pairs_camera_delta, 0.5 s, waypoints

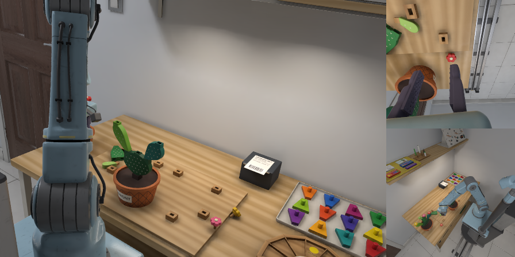R -372 15 1071, -9 90 42, -38 36 -85, 43. Camera 1439, 10 -90 -42

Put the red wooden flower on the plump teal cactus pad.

position x=-79 y=+93 z=+68 rotation rx=+0.5 ry=-2.9 rz=-0.9
